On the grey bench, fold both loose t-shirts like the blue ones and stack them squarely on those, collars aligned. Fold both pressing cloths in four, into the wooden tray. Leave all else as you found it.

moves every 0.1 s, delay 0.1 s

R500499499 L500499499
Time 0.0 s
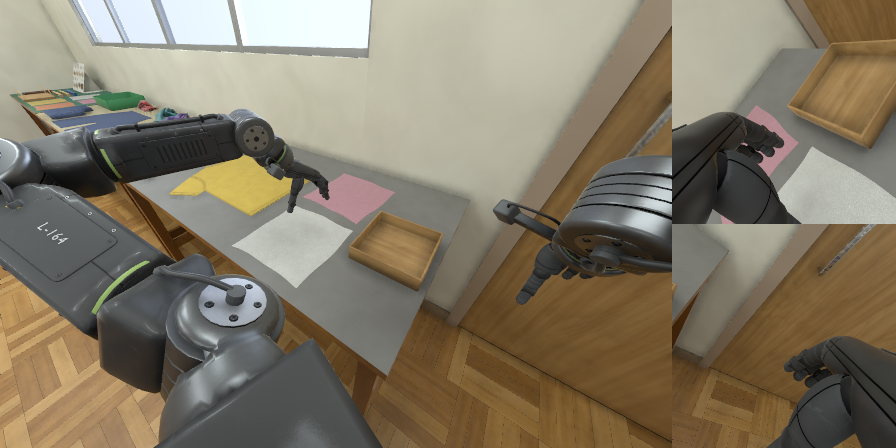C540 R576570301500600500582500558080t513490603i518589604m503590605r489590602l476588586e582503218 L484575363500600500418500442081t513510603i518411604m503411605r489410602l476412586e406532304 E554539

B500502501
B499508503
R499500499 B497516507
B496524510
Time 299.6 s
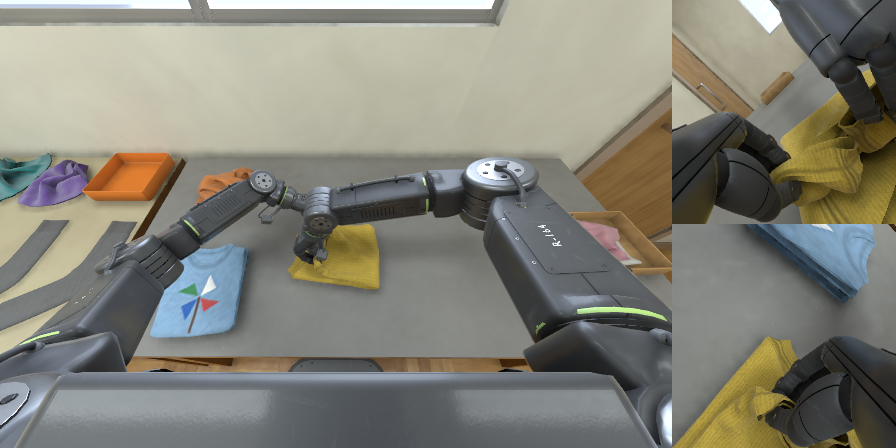C555 R487636317539592494409539513001t514534603i518549605m503548604r489544603l477545592e562565310 L490636347539592496408539509001t514464602i518449606m503450605r489456602l477454592e414592292 E500554

hold
hold
L500500499
hold
hold
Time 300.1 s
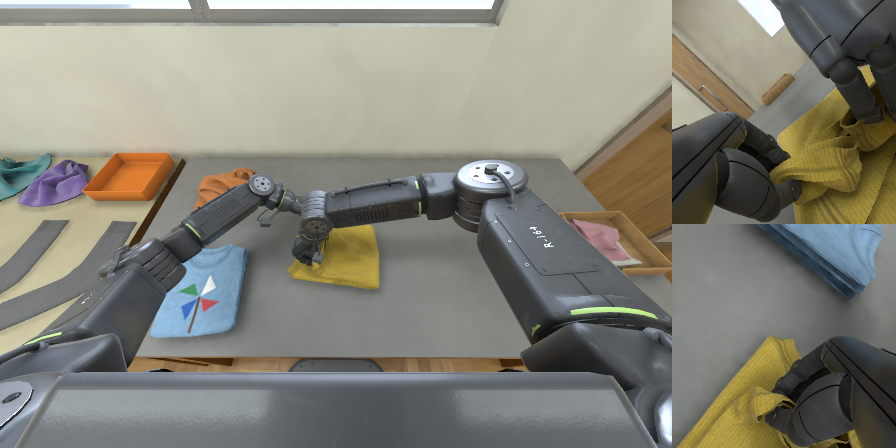C555 R486638317540591494410541514001t513534603i518549605m503548604r489544603l477545592e560566310 L489638347541591496409541509001t514464602i518449606m503450605r489456602l477454592e415593291 E500554

hold
hold
R502500499
hold
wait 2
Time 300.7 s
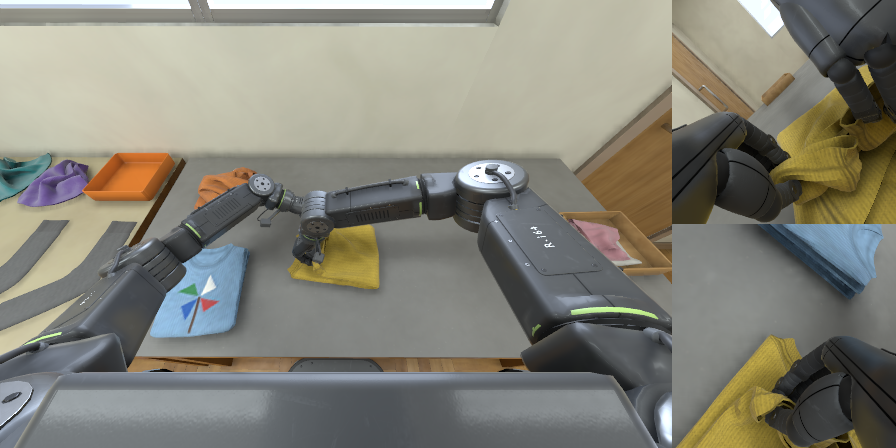C555 R486638317540591494410541514001t513534603i518549605m503548604r489544603l477545592e561566310 L489638347540591496409541509001t514464602i518449606m503450605r489456602l477454592e415593291 E500554

hold
R499501499 L500501499
R497503499 L498503499
R494505500 L497505499
R493507500 L495507500
R492508499 L495507500e502499502
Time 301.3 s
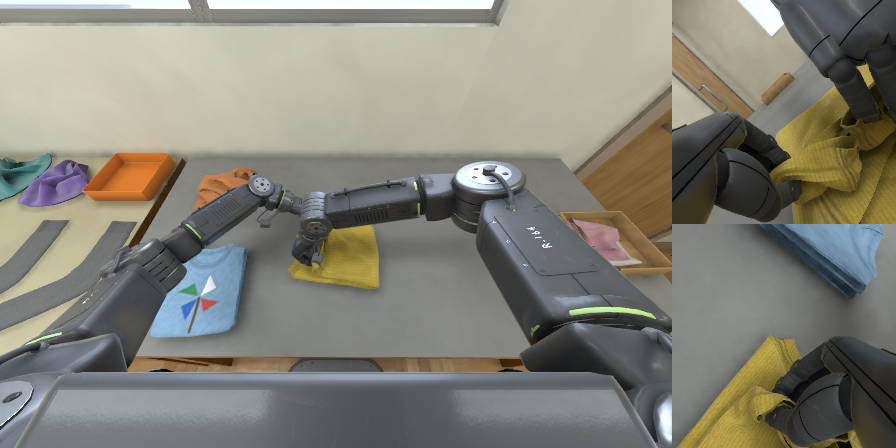C555 R485639317540591494410541514001t513534603i518549605m503548604r489544603l477545592e559567310 L488639348540591496409541509001t514464602i518449606m503450605r489456602l477454592e415594291 E500554

R492508499 L495508499
R493507499 L495507499
R494505499500500501500t501513495 L496506499500500501500
R495503499501500505500t500509496i499493497m500498499r500502500l500502500 L496503499500500505500t500494498i499508497m500503499r500498500l500498500
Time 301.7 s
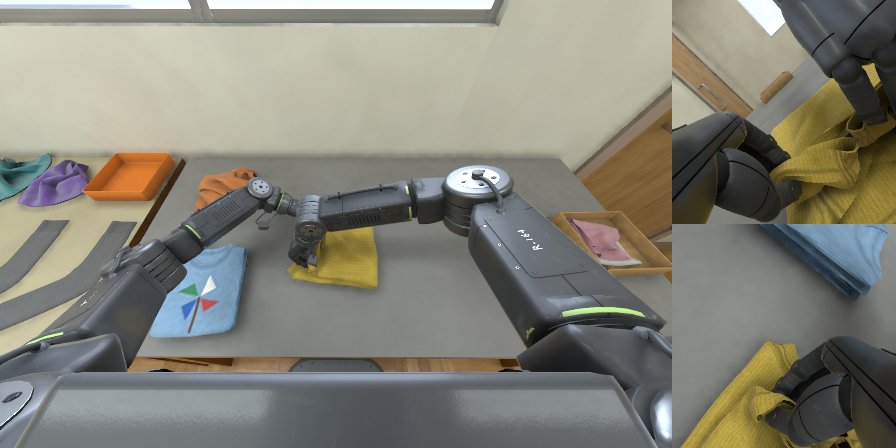C555 R483642317540591494410541514001t513534603i518549605m503548604r489544603l477545592e556569309 L487642348541591496409541509001t514464602i518449606m503450605r489456602l477454592e415593291 E500554

R496501499502500510500t499500500i499499499m500501500r500505500l500505500 L497501500501500510500t499503501i499503499m501500500r500494500l500494500
R497500500502500514500t499491501i500505500m500506501r500509499l500507500 L497499500501500513500t498511502i500497499m500495500r500493499l500491500
R498499500502500516500t499493501i500503500m500503500r500507499l500506500 L498498499502500515500t498509502i500498500m500498500r500493500l500494500
R498499500502500517500t500488501i500508500m500507500r500508500l500507500 L498498499502500515500t499513501i500492500m500493500r500491500l500493500
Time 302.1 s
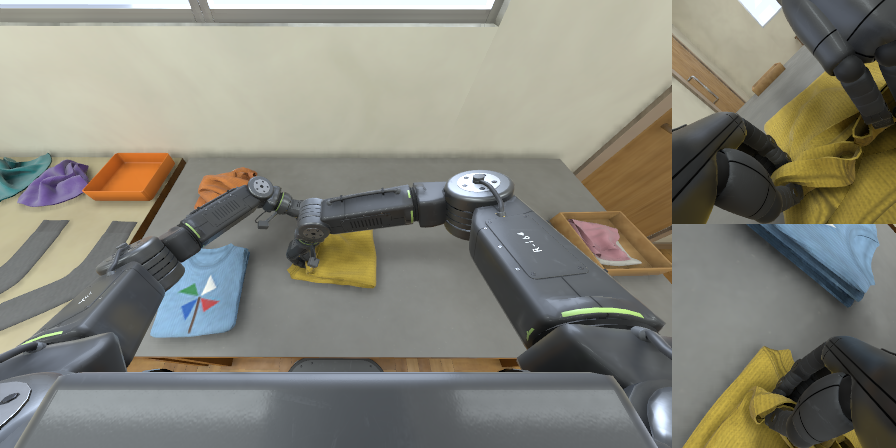C555 R481643318532594495407533514005t513532603i517550605m503550605r489548602l477549592e559571309 L485643348533594497406533509006t514468603i517450605m504449605r489451602l477449592e414592292 E500554

R498498499502500517500t500495501i500503500m500502500r500503500 L498498499502500515500t500505500i500497500m500498500r500495501l500496500
R498498499502500516500t500493500i500506500m500507500r500507500l500508500 L497497500501500515500t500507500i500494500m500494500r500493500l500493500
R498498499503500516500t500498500i500502500m500503500r500503500l500504500 L497498499501500515500t500501500i500498500m500498500r500498500l500497500
R498498499503500516500t500494500i500506500m500507500r500507500l500507500 L497497499501500516500t500505500i500494500m500494500r500494500l500494500
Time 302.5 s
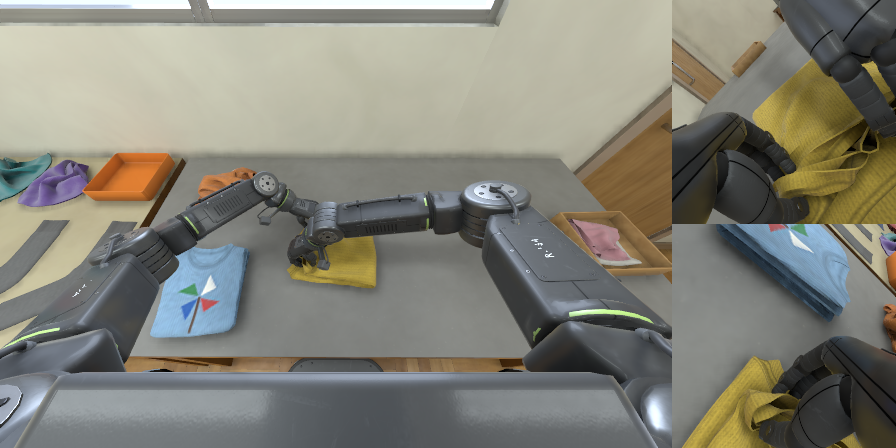C555 R479642318512599498402512515023t512521604i518557605m503557605r489557602l476558592e568576306 L483642348514599499401514509024t513479604i518443605m503443605r489442602l477441592e413587295 E500554

R498498499503500516500t500498500i500502500m500502500r500502500l500503500 L497497499502500516500t500502500i500498500m500498500r500498500l500498500
R498497499502500516500t500494500i500506500m500506500r500506500l500507500 L498496499502500515500t500506500i500494500m500494500r500494500l500494500
R497497499502500516500 L497496499501500514500
R494498500 L494497500501500510500r500496500l500496500e503488508
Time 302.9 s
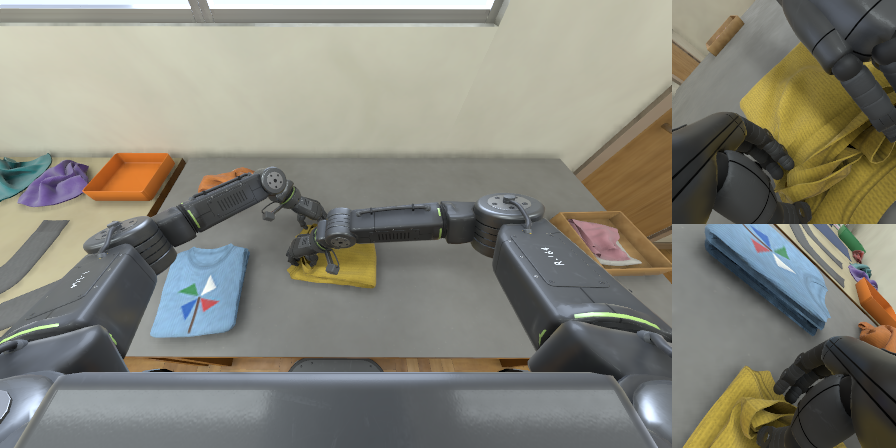C555 R477642318494600501401494515033t512517604i518562605m503562605r489562602l476565592e574580302 L482642348497600501401497510033t512483604i518438605m503438605r489438602l477436592e414582297 E500554

R490499500501500507500 L491498500
R487499501 L487499501
R485499500500500501500 L486499500
R485500500e485499505 L485499500
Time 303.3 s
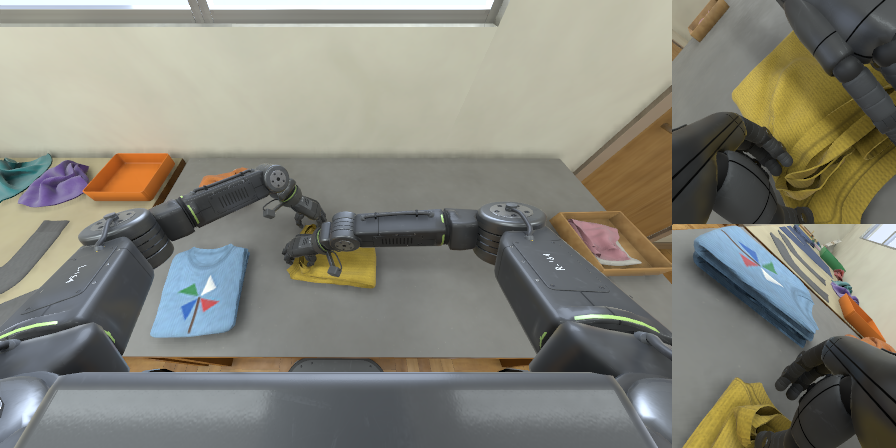C555 R474641319486599502402486515037t512514604i518564605m503565605r489565602l476567592e572582302 L478642349490599501401490509038t512486604i518435605m503435605r489435602l477433592e412580298 E500554

R486500500 L486499500
R486499500 L486500500
R487499501 L486500501
R486499500 L486500501
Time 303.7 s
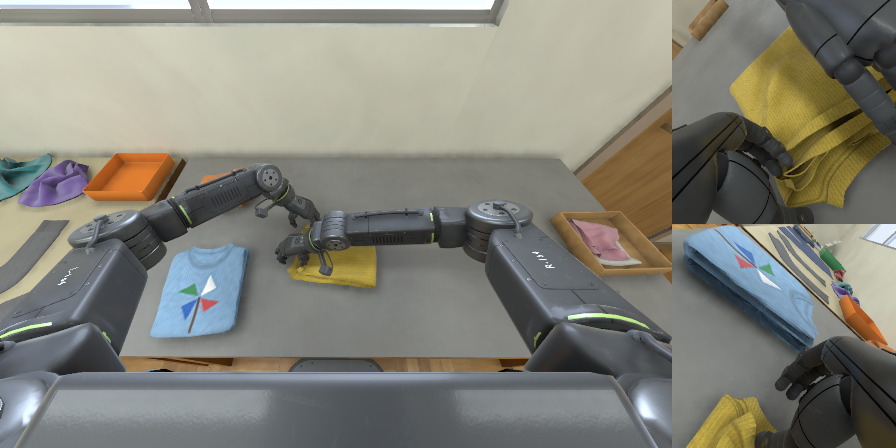C555 R470642319486599502402486515037t512514604i518564605m503565605r489565602l476567592e569581303 L474641349490599501401490509038t512486604i518435605m503435605r489435602l477433592e411580297 E500554

R487499500t501498500i500502500m500502500r500502500l500502500 L487499501t500502500i500498500m500498500r500498500l500498500
R489496499500501500500 L490496500
R493493500500502499500t500497500i500502500r500503500 L492492500500499499500t500503500i500498500m500498500r500498500l500498500
R495489500500503499500t500496500i500503500m500503500r500504500l501503500 L494488499500499498500t500504500i500497500m500497500r500497500l500497500
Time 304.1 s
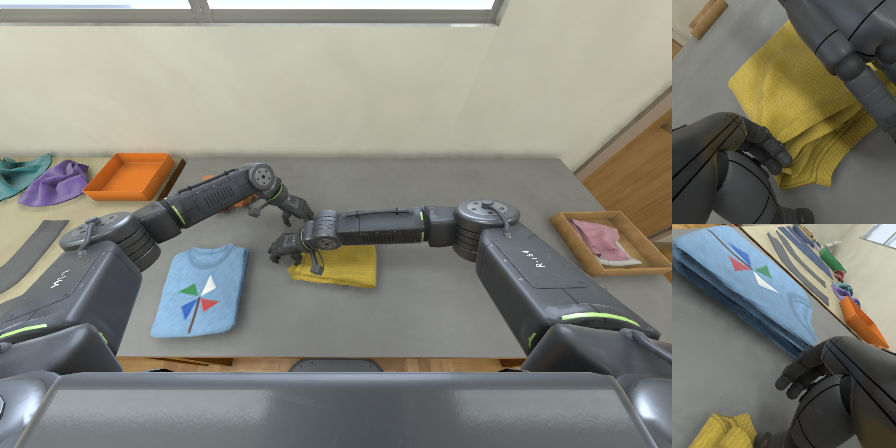C555 R465641319486599502402486515040t513513604i518566605m503566605r489566602l476568592e565582304 L470641350490599501401490509040t512487604i518434605m503434605r489434602l477432592e409580296 E500554

R496486499500504498500t500497500m500502500r500503500 L494486499500498497500t500503500
R496484499500505498500t500495500i500505500m500505500r500505500l500505500 L494484499499498496500t500505500i500495500m500495500r500495500l500495500
R495482499500506498500t500498500i500502500m500502500r500502500l500501500 L493483500499498495500t500502500i500498500m500498500r500498500l500498500
R495482499500505498500t500494500i500506500m500506500r500505500l500504499 L493483500499498495500t500506500i500494500m500494500r500494500l500496499
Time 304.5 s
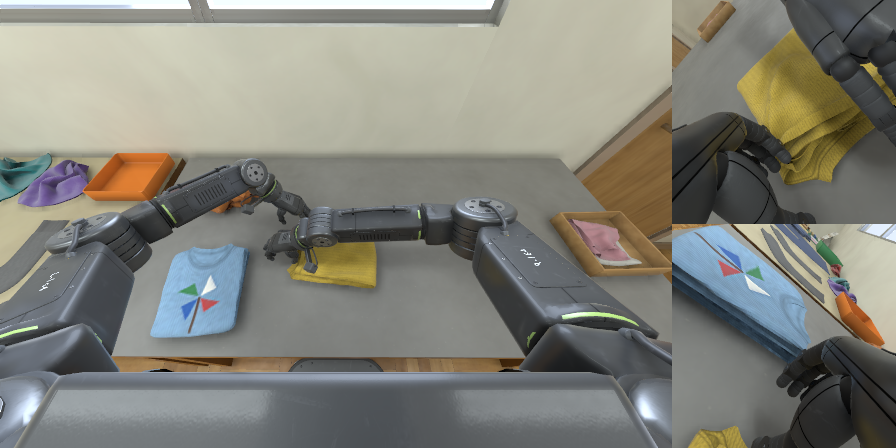C555 R463637320489599502403488520049t512509604i518570605m503570605r489571602l477573592e563581305 L467637350494600501400494507049t512491604i518430605m503430605r489429602l476427592e405578294 E500554

R495483499500505498500t500498500i500502500m500502500r500502500l500501500 L494483500500498496500t501502500i500498500m500498500r500498500l500499500
R496485498500504498500t500495500i500505500m500505500r500505500l500503499 L495485500500498496500t501505500i500495500m500495500r500495500l501497499
R496488498500503499500l500503499 L496488499l501498499
R498492499500502499500i500503500 L498492499500499498500t500503500l500498499
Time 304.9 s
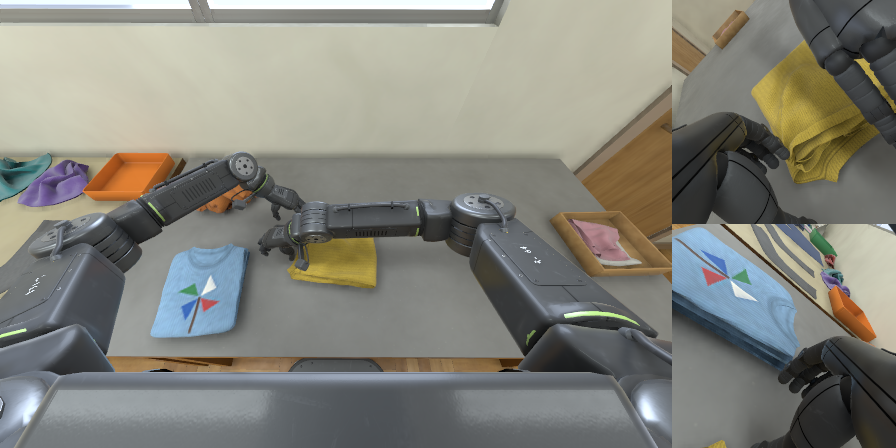C555 R462631320491600502404491525057t512504604i518574605m503574605r489575602l477575592e562579305 L465632350499600500400499505058t513495605i518425605m503425605r489425602l477425592e402577293 E500554

hold
hold
hold
hold
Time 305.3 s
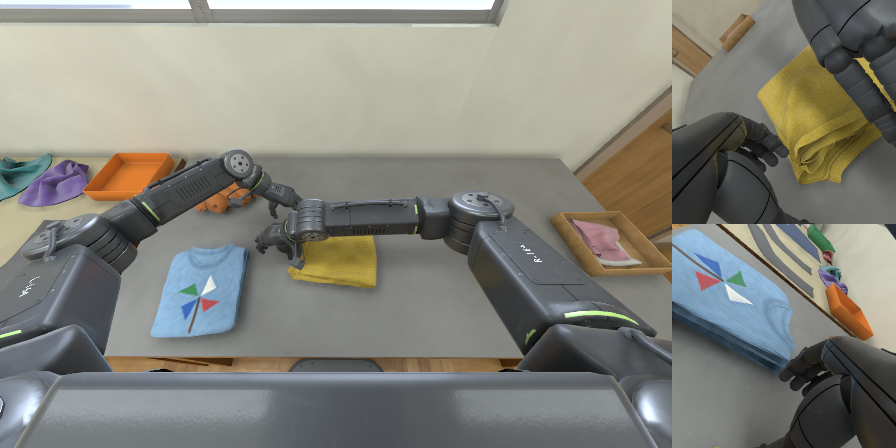C555 R461630320492600502404491527061t512503604i518576605m503576605r489577602l477577591e561579306 L465630350500600500400500505061t513497605i518424605m503424605r489423602l477425592e402577292 E500554

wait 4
R506499498500503500500 L504499498500501500500
R512499498500505500500 L507499497500502500500
R518499498500508500500 L510499497500503500500
R521499498500509500500 L512500496500503500500
R525500497499511499500 L513500496500504500500
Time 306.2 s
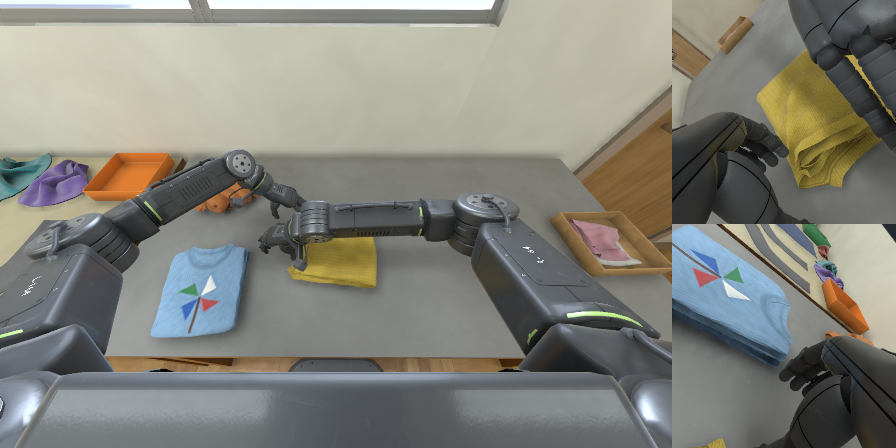C555 R464630319492600503405491531061t512503604i518576605m503576605r489577602l477577591e564580305 L467630350500600500400500506061t513497605i518424605m503424605r489423602l477425592e403577293 E500554

R527500497499512499500 L514500495500505500500
R529499497499513499500e523502493 L515500495500505500500
R531499497499514499500l500501500 L515500495500506499500
R532499497499515499500 L516501494500506499500e510500507
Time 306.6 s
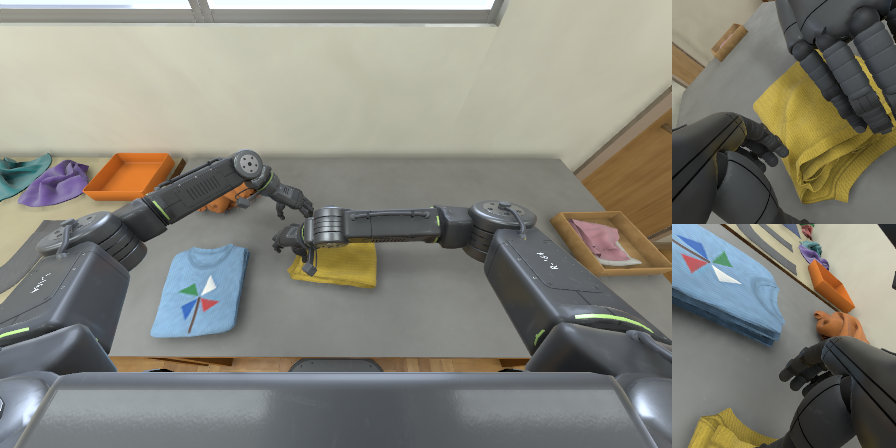C555 R472630319493600503410492543061t512503604i518576605m503576605r489577602l477577591e571582302 L471631348500600500401500511061t513497605i518424605m503424605r489423602l477425592e405578294 E500554

R533500497499516498500 L517501494500506499500
R534500497499517498500 L517502494500506500500
R534500497499517498500i500499500r501499500 L517502494500507500500t500499500i500501500m500501500r500501500
R534499498500517499500 L517502494500507500500
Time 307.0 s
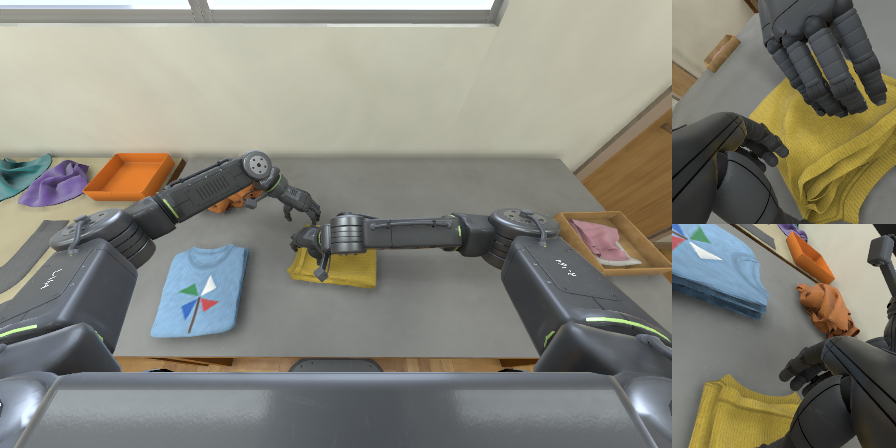C555 R484630318495600503421495561061t512502604i518576605m503576605r489577602l477578591e581584297 L477631347501600500402501519061t513497605i518424605m503424605r489423602l477425592e409578297 E500554

R534500498500518498500 L517503494500507499500
R534500498499518498500 L517504494500507500500
R534501498499518498500 L517505493500506500500
R535503498499518499500 L517507493501506500500
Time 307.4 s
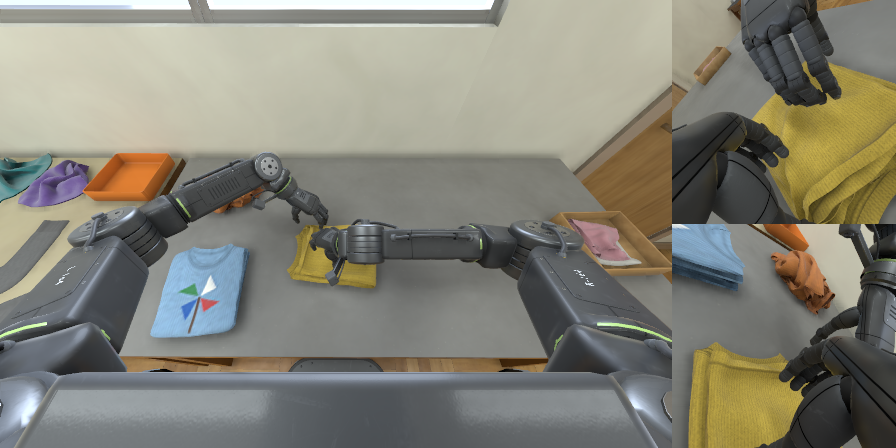C555 R494630318497600503433496574060t512502604i518575605m503576605r490576602l477578591e587585294 L481632345501600499404501526060t513497604i518425605m503425605r489424602l477425592e412579298 E500554

R536505498499518499500e522500485 L517509493501506500500
R535508498499517499500 L516511494501506501500
R533510498499517499500 L514512494500506501500
R528513498498516499500 L510512495500505501500
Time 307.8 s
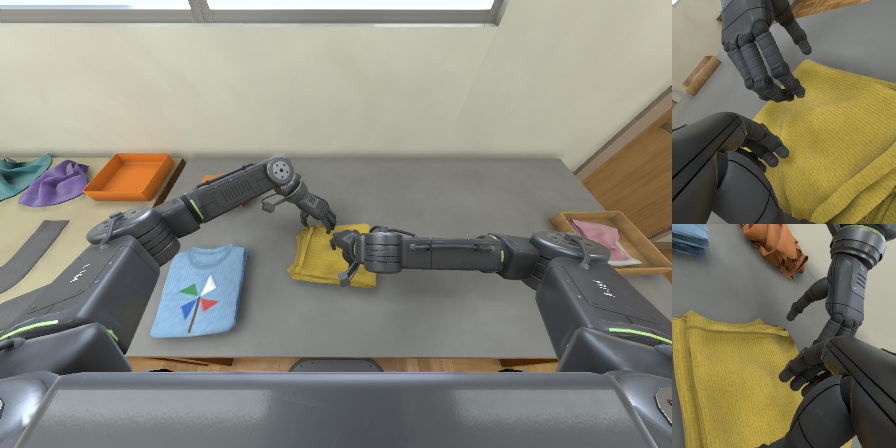C555 R506631317498600502449497586060t512502604i518575605m503576605r490576602l477578591e594585288 L487635343501600500406501533060t513497604i518425605m503425605r489424602l477425592e416581300 E500554

R523513499499516499500 L507512496500504501500
R517514499499515499500 L504512498500503500500
R511515499499513499500 L501512499
R506517499499509499500 L500512499
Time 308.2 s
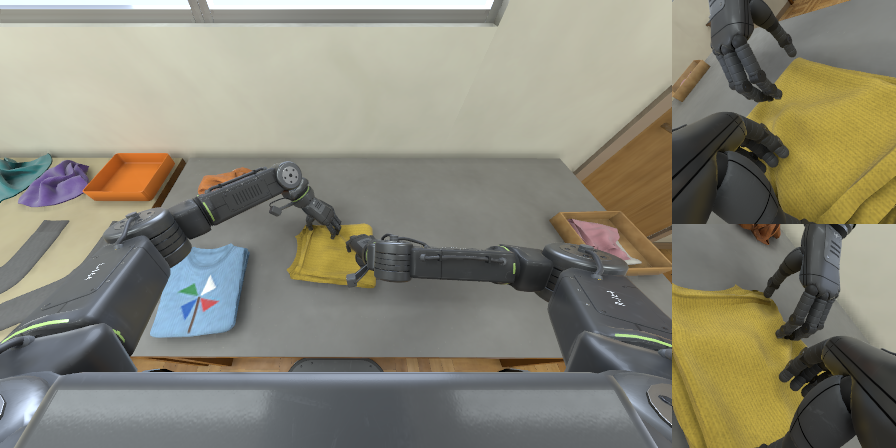C555 R515636317499600501468499595060t512502604i518575605m503576605r490576602l477578591e598588283 L490640342500600500408500538060t513497604i518425605m503425605r489424602l477425592e420583300 E500554

R502519499 L500511499
R500521499 L500510499
R500520499 L500509499
R500514499 L499506499
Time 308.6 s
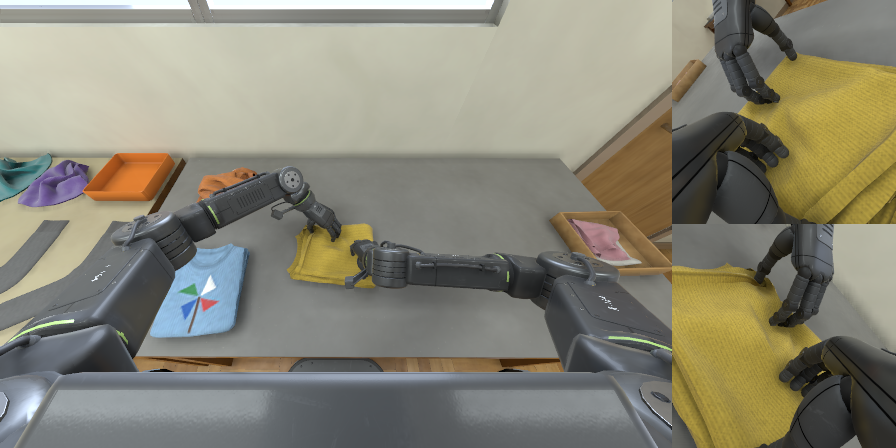C555 R516642317500600500474500596060t512502604i518575605m503576605r490576602l477578591e597591282 L490643342500600500408500538060t513497604i518425605m503425605r489424602l477425592e421585300 E500554

R500507499
Rt500501500
Lm500499500
Rm500499500
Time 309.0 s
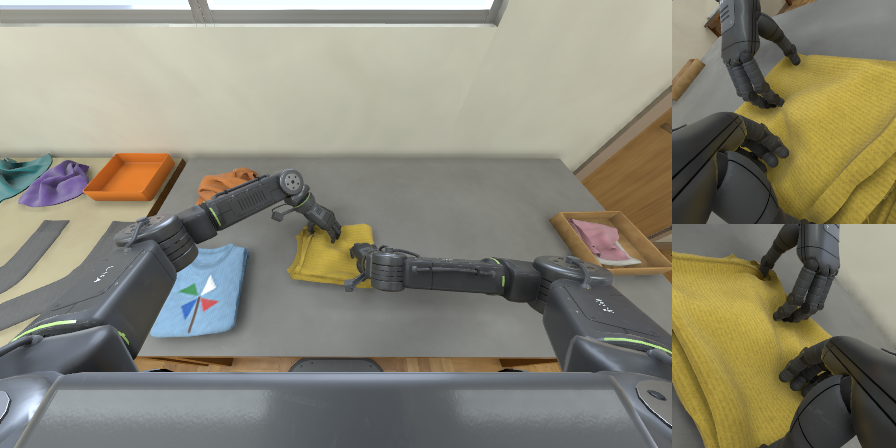C555 R516645317500600500474500596060t512503604i518575605m503576605r490576602l477578591e596592281 L490645342500600500408501538060t513497604i518425605m503424605r489424602l477425592e422585300 E500554

Rt501501500i500501500
Lm500500501
hold
R500501499 L500501499t500501500
R500502499 L500502499
R501502501500497500500m501500500 L499502499501498501500
R503502504500493500500m501500500e505491502 L497502498500493501500
R504502507500489500500m501500501e508487503 L495502497500489501500t499500500
R505501510500487500500 L493502497500487500500
R505501512500487500500 L493502497500487500500t500499500m501501500e484499493
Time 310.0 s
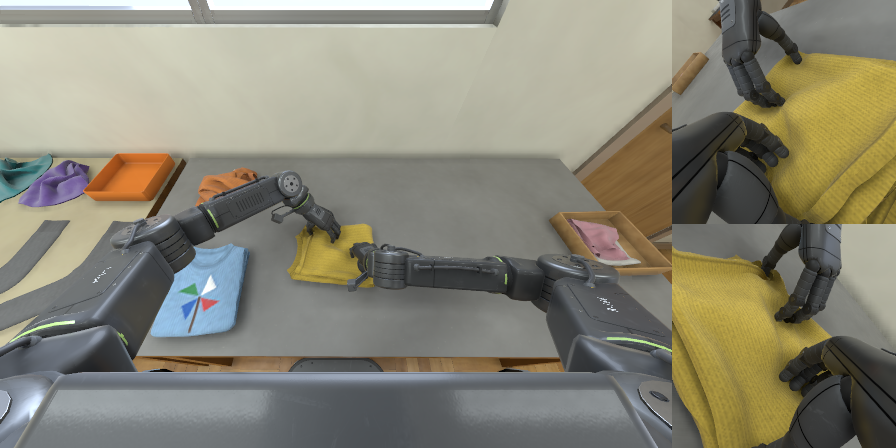C554 R516646319500600500466500594060t514502604i518576605m504575605r490576602l477578591e598589282 L489645342500600500405500531061t512497604i518425605m503423605r489424602l477425592e418586299 E500554

R505501512500486500500 L493501497500486500500t501500500
R505502512500486500500m499501500 L494501496500486501500
R505501512500486500500t498502500 L494501495500486501500m500503500
R504501512500486500500m499502500 L494502495500486501500
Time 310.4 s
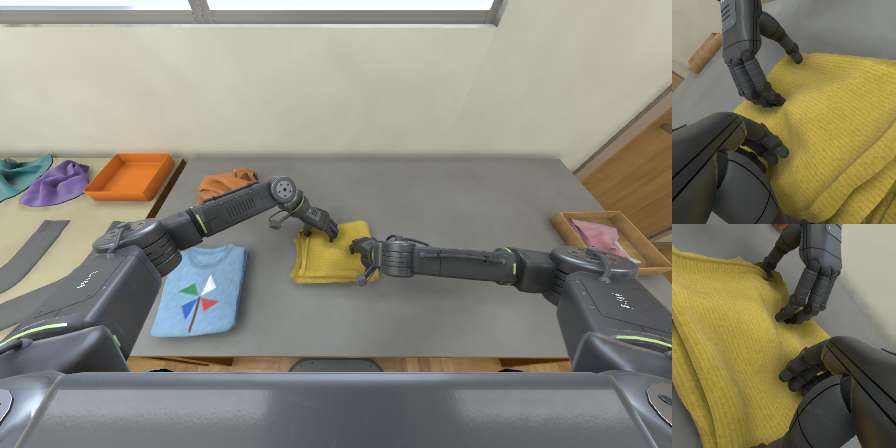C554 R518646322500600500453500588060t514502604i518576605m504574606r490576602l477578591e600586283 L487645342500600500402500518061t512497604i518424605m504423605r489424602l477425592e414585297 E500554

R504501513500486500500 L494502496500486500500
R503501512500486500500t498502500 L495501496500486500500m500503501
R503501513500486500500t498502501i500500501 L495501495500486500500
R502501513501486501500m500502500 L496501495499486500500m500504501
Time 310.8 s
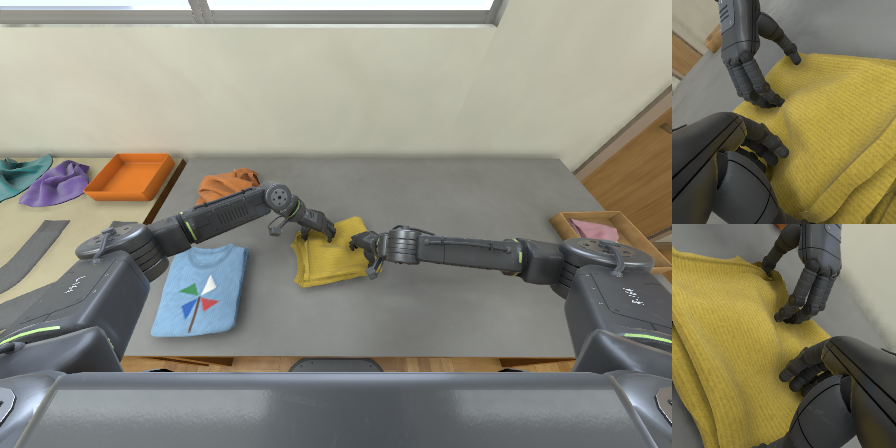C554 R519646326500600500440500580060t513503604i518576605m503575605r490576602l477578591e602582284 L485645340500600501400500502061t513497604i518425605m504423605r489424602l477425592e410585294 E500554

R502502513501486501500 L496502495499486500500
R502501511500489500500i500502500m500501500r500499500l500499500 L496502495499488500500
R502501507500493500500t499507500i500499500m500498500r500495500l500495501 L497502497500492501500
Rt500514500i500495500m500496500
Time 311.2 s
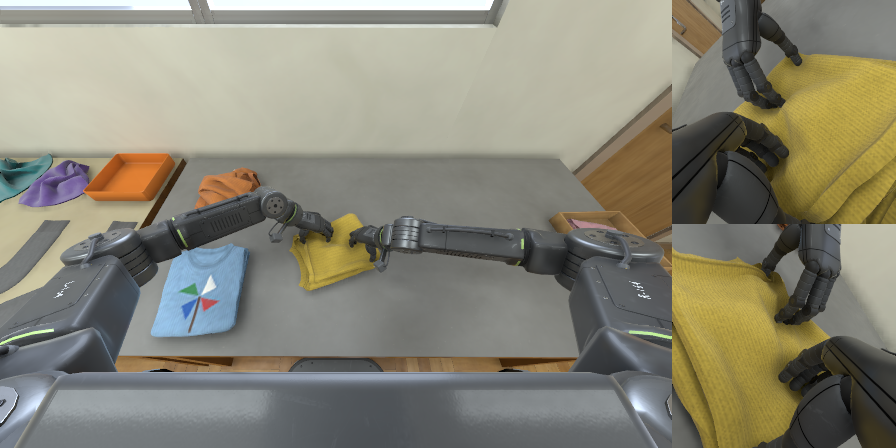C554 R519646330500600500428500569060t513503605i518576606m503576605r490575602l477577591e602577287 L484645339501600500401501486060t513497604i518425605m504424606r489424602l477425591e405585291 E500554

R501502502t500519499i500492500m500494500 Lm499504500
Rt501515499
Rt500509498i500494499m500495499r500496500l500496500
Rt500504499i500494499m500493500r499492500l500492500
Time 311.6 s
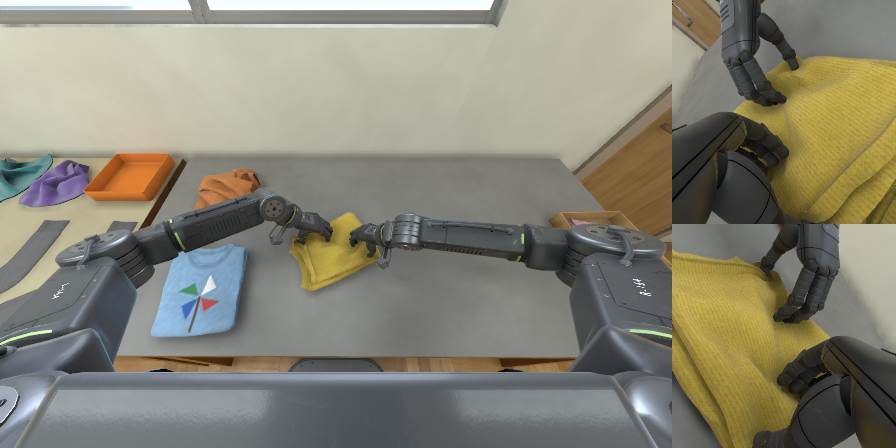C554 R520646331500600500427500568042t513516605i518571606m504571605r490571602l477573592e602577287 L484645339501600501401501484060t513497604i518425605m503424605r489424602l477424591e405585291 E500554

Rt500501499r499491500l500491500 L499501499
Rm500495500r500493500
Rt500499500m500496500r500495500l500496500 Li500499500
hold
